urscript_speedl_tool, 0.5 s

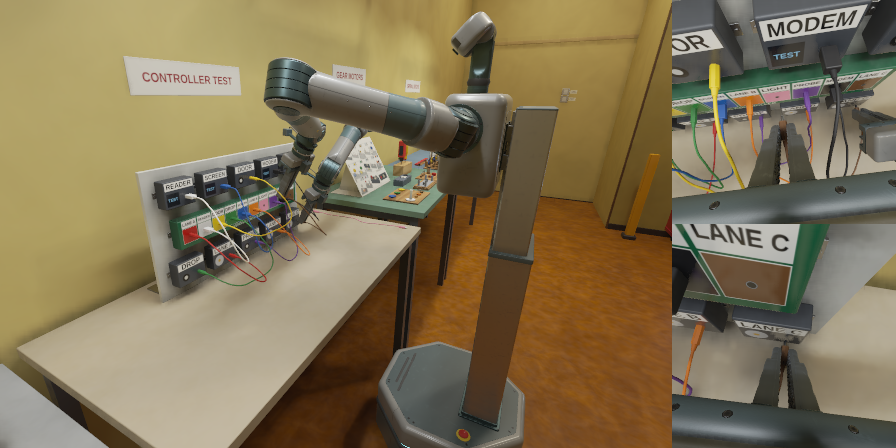R -138 489 1361, -44 86 24, 48 0 88, 10. L -187 324 1171, -44 87 24, 48 -1 88, 10. Base. Camera 564, 0 35 94, 100 -1 0

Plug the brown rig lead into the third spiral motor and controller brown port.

speedl(in_tool([0.030, 0.001, 0.017, 0.00, 0.00, 0.00]), a=5) # right
rq_move(255) # right
speedl(in_tool([0.000, 0.000, -0.001, 0.00, 0.00, 0.00]), a=5) # left
rq_move(255) # left
set_base([0.000, 0.000, 0.000])
